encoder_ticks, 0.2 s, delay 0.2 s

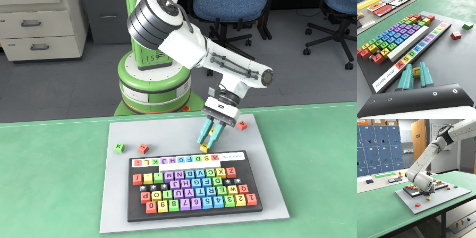R joints 23 90 -127 112 -135 102 151, 757 -2 38, 52 -60 -60, -76 -65 0, 21. Torso joints 375. Base. Camera 1290 -223 722, -67 18 -72, 26 97 0
2305,3067,600,3328,511,3206,3761,21,375,0,0,2048

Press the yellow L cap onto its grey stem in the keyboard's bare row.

2332,3113,607,3378,508,3176,3730,15,375,0,0,2048
